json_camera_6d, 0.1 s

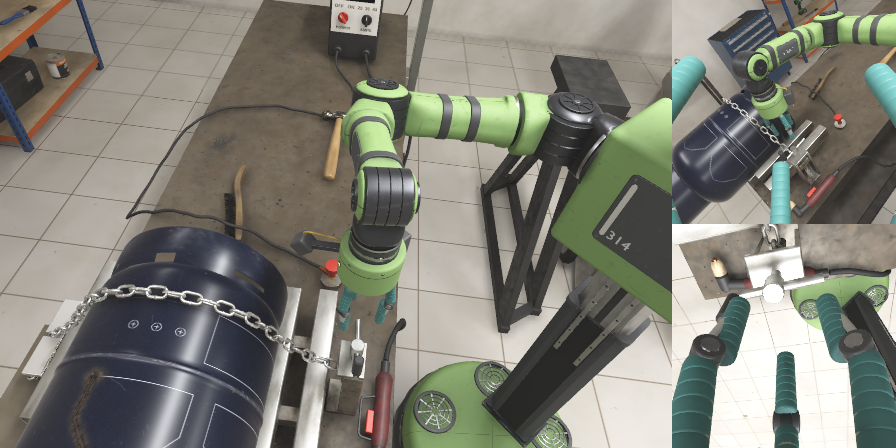R 34 126 698, -9 69 72, -25 -72 65, 50. L 357 15 370, -69 -52 51, 73 -54 43, 102. Camera 1765, 6 -67 -74
{"right": {"position": [0.034, 0.126, 0.698], "rotation": [-0.963, 0.123, -0.239, -0.252, -0.717, 0.650], "gripper": 0.050}, "left": {"position": [0.357, 0.015, 0.370], "rotation": [-0.047, -0.663, -0.747, 0.727, -0.535, 0.430], "gripper": 0.102}}

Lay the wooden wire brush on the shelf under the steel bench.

{"right": {"position": [0.024, 0.070, 0.744], "rotation": [-0.964, 0.126, -0.235, -0.252, -0.718, 0.649], "gripper": 0.050}, "left": {"position": [0.356, 0.014, 0.371], "rotation": [-0.048, -0.664, -0.746, 0.726, -0.536, 0.431], "gripper": 0.102}}
